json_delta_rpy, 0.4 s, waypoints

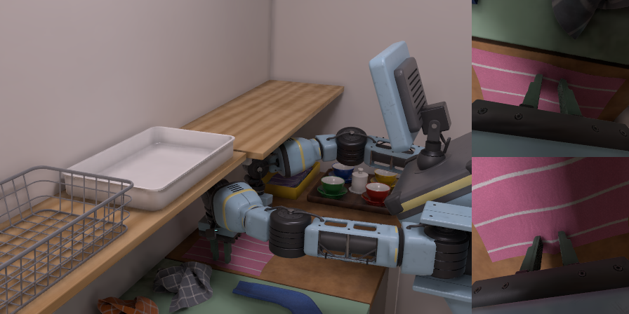R 665 -82 14, 0 11 -99, 100 -5 0, 28. L 674 117 14, -1 -13 -99, 100 -4 0, 28. Base. Camera 25 1479 842, 38 -86 -33, -91 -41 0

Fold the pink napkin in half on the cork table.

{"right": {"position": {"x": 0.7, "y": -0.4, "z": -2.0}, "rotation": {"roll": 0.0, "pitch": 0.0, "yaw": 0.3}, "grip": 0.21}, "left": {"position": {"x": -0.1, "y": 0.6, "z": -2.0}, "rotation": {"roll": 0.1, "pitch": 0.4, "yaw": 0.0}, "grip": 0.21}}
